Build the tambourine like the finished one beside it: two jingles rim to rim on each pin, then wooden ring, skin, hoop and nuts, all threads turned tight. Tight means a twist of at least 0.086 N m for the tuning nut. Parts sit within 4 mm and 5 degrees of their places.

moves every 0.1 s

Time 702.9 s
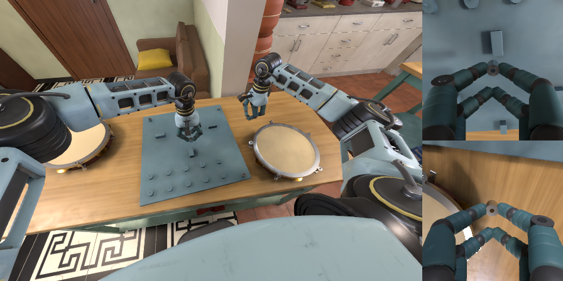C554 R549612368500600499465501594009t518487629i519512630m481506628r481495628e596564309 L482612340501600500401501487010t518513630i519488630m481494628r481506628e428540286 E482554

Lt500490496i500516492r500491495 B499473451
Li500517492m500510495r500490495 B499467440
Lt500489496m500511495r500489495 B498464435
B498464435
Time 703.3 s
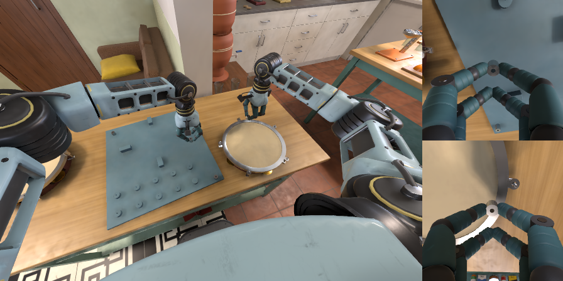C554 R549613368499600499466501594009t518487629i519512630m481506628r481495628e591564309 L481613339500600499401500487009t518513630i519488630m481494628r481506628e424540283 E482554

B498468440
B498474450
B499482465
Rr500515492 Lt500490496i500515493m500509495r500491495 B500491483
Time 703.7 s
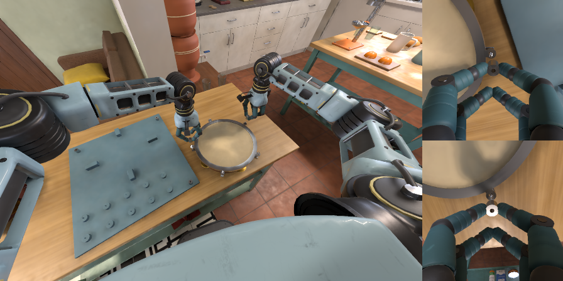C554 R548612368499600499465500594009t518487629i519512630m481506628r481495628e593564308 L480612340500600500401500487009t518513630i519488630m481494628r481506628e425540286 E482554

Rt500511496 Lt500491496
hold
Ri500480490
Rm500486492 Lt500490496i500516492m500510495r500490495
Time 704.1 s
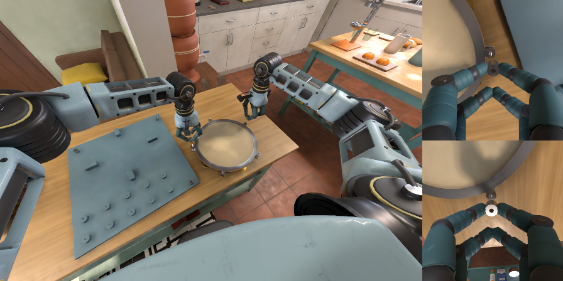C554 R549612368500600499465500594009t518486630i519511630m481506628r481495628e597564308 L481612340500600500401500487010t518514630i519488630m481494628r481506628e428540287 E482554

Lt500489495i500518491m500511494r500489494
Ri500482491m500487493r500514492 L501499499t500489496
Lm500512494r500488494
Lt500488496
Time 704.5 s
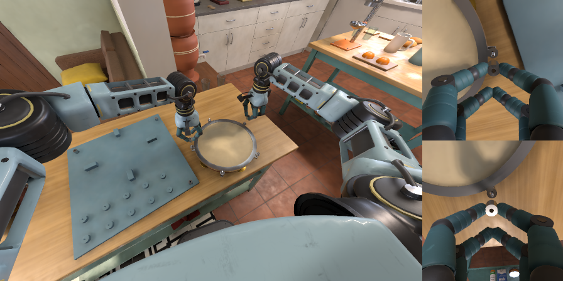C554 R549612368499600499466500594009t518486630i519511630m481506628r481495628e596564308 L481612340500600500401500487009t518514630i519488630m481494628r481505628e428540287 E482554

hold
hold
R498503499500493500500 L499503496500492500500
R495507499501486500500 L498507494500485500500t500490496i500516493m500510495r500490495
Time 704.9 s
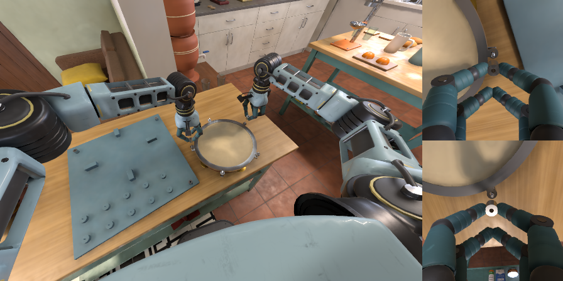C554 R549612368499600499464500593009t518486630i519511630m481506628r481495628e596564308 L481612340500600500401500486009t518513631i519488630m481494628r481505628e428540287 E482554

R493510500501483500500r500513493 L498510493500482500500
R493510500501485500500 L498510493501484500500t500491496i500515493m500508496r500492496
R496507499500490500500 L499507495i500514493
Rt500511496 L499504496500495500500
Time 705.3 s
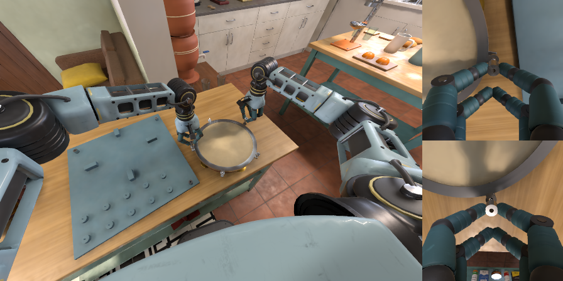C554 R547616368500600500449500586009t518486630i519511630m481506628r481495628e595565308 L481616338500600500405500468010t518514630i519488630m481494628r481506628e427540287 E482554

R499501498 L499501498500498500500i500515493
Lt500490496i500516493m500510495r500490495
Li500517492
Lt500489496m500511495r500489495
R499500499501500499500i500483492m500488494 L500500499
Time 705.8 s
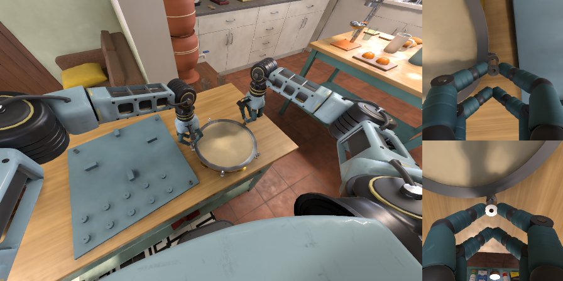C554 R547616368500600500447500585009t518486630i519511630m481506628r481495628e595565308 L481616338500600500406500467010t518513630i519488630m481494628r481506628e427540287 E482554

R499502499 L499502499
R499504499 L499504499
R499506499 L499505499
R499505499 L500505498t500490496i500516493m500509495r500491495
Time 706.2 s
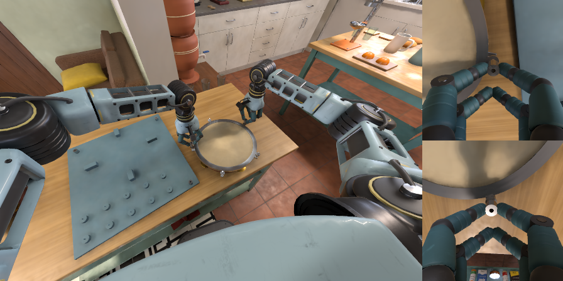C554 R547618368500600500447500585009t518486630i519511630m481506628r481495628e594565308 L480618338500600500406500467009t518513630i519488630m481494628r481506628e427541287 E482554

L500503498
Lt500491496i500515493
hold
hold
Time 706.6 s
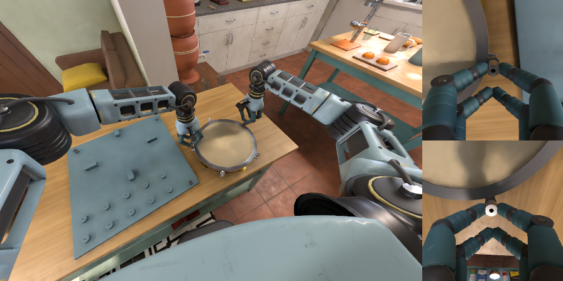C554 R546619368500600500447500585009t518486630i519511630m481506628r481495628e594566308 L481618338500600500406500467010t518513630i519488630m481494628r481506628e427542287 E482554

R500502499 L499502499t500490496i500517492m500510495r500490495
R500505499500501500500 L499505499t500489496i500518492m500511494r500489494
R500505498500506500500 L500505499500505500500i500518491m500512494
R500502497500514500500 L502503499500514500500
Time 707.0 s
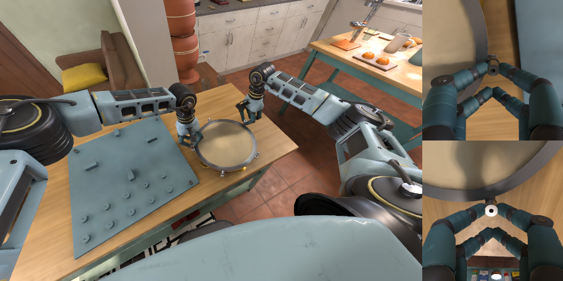C554 R547620368500600500450500587009t518486630i519511630m481506628r481495628e594566308 L481620338500600500405500469009t518513630i519488630m481494628r481505628e427542287 E482554

R501501494500532500500 L504501499500532500500
R502501491500550500500 L507500499500550500500
R501501489500564500500 L509500498500562500500
R499501488500570499500 L510500496500568500500
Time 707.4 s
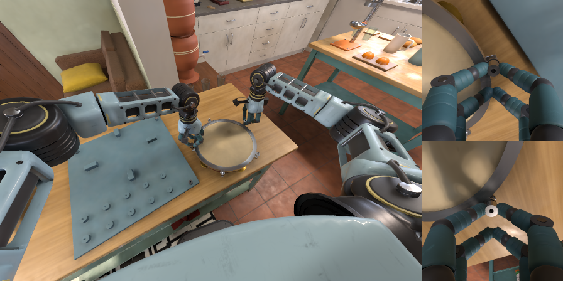C554 R547620367500600500492500600009t518486630i519511630m481506628r481495628e596567307 L483620338500600500401500513009t518513630i519488630m481494628r481505628e429544287 E482554

R497500488500573499500 L509500494500570500500
R495500488500573499500 L509500492500571499500i500517492m500511495
R493500489500574500500 L507500491500572499500
R491501491500574500500 L505499489500572499500
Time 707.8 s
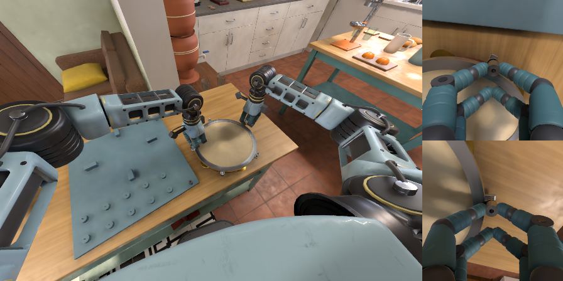C554 R546620363500600500574500568009t518486630i519511630m481506628r481495628e597568306 L486620336500600500448500585009t518514630i519488630m481494628r481505628e429545288 E482554

R489501493500574500500 L503499488500572500500
R488500495500573500500 L501500488500571500500
R488500497500573500500 L499500488500571500500i500516493m500510495r500490495
R488500499500573500500t501510496i499484492r500512494 L497499489500571500500
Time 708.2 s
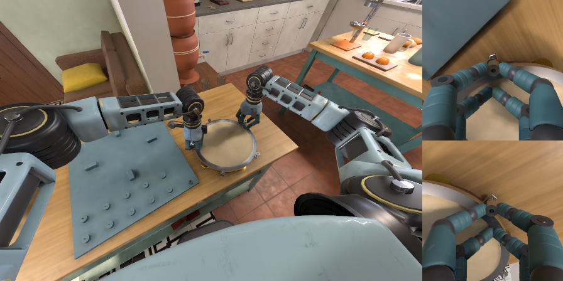C554 R543620362500600499600500493009t518486630i519512630m481506628r481495628e595570306 L486620332500600500525500597009t518514630i519488630m481494628r481506628e427546287 E482554

R488500502500573500500 L494499489500571500500
R489500504500573500500 L493499490500571500500
R490500506500573500500 L491499492500571500500t500490496r500491495
R492500507500573500500 L490499494500572500500
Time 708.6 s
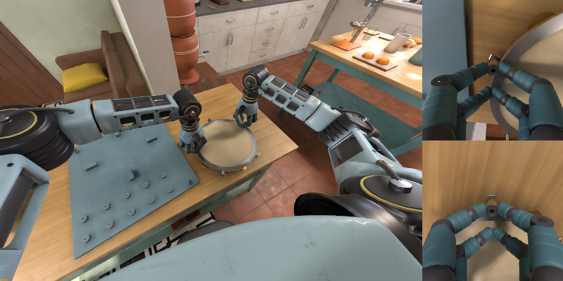C554 R539620363499600499563500422009t519487630i519512630m481506628r481495629e592572308 L484620329500600500587500550010t518513630i519488630m481494628r481506628e424546286 E482554

R494500508500573500500 L488499496500572500500t500491497i500516493m500509496
R496500509500573500500 L488499498500571500500r500491496
R499500510500573500500e491504503 L488499500499571500500e493499498
R501500510500573500500i499482492r500513493e488509502 L489499502500571500500i500515493
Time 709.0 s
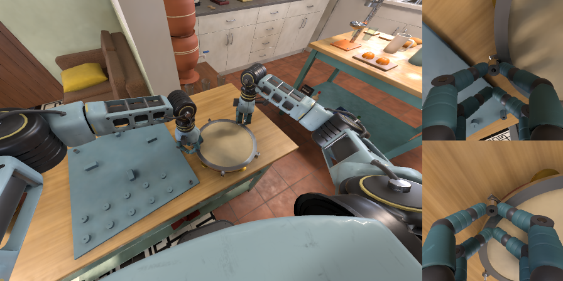C554 R538620366499600500496500400009t519486630i519512630m481506628r481495629e589574309 L481620329500600500598500482010t519514631i519488630m481494628r481506628e421547285 E482554

R503499509500572500500 L490499504500572500500i500514494m500508496r500492496
R505500508500572500500 L491499506500572500500
R507500507500572500500 L493499507500571500500t500491496i500513494m500507496r500493496
R509500506500573499500 L494499508500571500500t500492497
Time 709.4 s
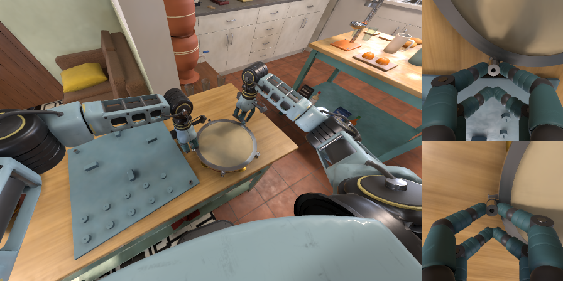C554 R540620370499600500419499442009t519486630i519512630m481506628r481495629e586577309 L478620331500600500547500412010t519514631i519488630m481494628r481506628e420547285 E482554

R510499503500573499500 L496499509500571500500r500493497
R511499501500573499500 L498499510500572500500t500491496r500492496
R511499499501573500500 L501499509500572500500i500515493m500508496
R510499497501569500500 L502499508501568500500
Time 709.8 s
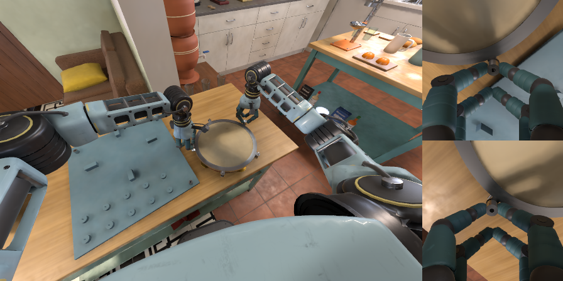C554 R544620370500600501402500519009t519486630i519512630m481506628r481495629e586579308 L478620335500600500470500405010t519513630i519488630m481494628r481506628e421549285 E482554

R507499497500550500500 L502499505501549500500t500490496m500509495r500490495
R504499497500528500500 L501499502500528500500i500517492m500510495
Lr500489495
hold
